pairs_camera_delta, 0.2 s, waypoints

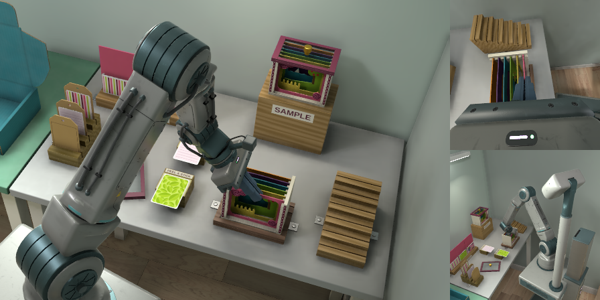R 70 100 1364, 57 68 46, -29 69 -66, 1. Camera 1158, 7 -70 -71

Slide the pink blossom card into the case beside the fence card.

position x=-1 y=+1 z=+0 grip=+15
